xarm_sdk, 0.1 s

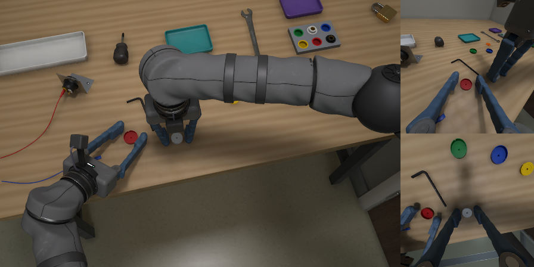R 657 -51 15, 0 0 -100, -57 -82 0, 34. L 726 26 20, 31 -83 -47, -94 -35 0, 44. Camera 371 136 801, 30 -27 -92, -67 -74 0
right.set_servo_cartesian([657.0, -50.8, 15.1, -180.0, 0.1, -34.5])
right.set_gripper_position(233)
left.set_servo_cartesian([725.8, 26.0, 19.8, 179.9, -62.1, -69.7])
left.set_gripper_position(300)

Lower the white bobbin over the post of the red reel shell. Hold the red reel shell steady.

right.set_servo_cartesian([657.0, -50.8, 13.3, -180.0, 0.2, -34.5])
right.set_gripper_position(164)
left.set_servo_cartesian([725.7, 26.0, 17.8, 180.0, -62.2, -69.8])
left.set_gripper_position(231)
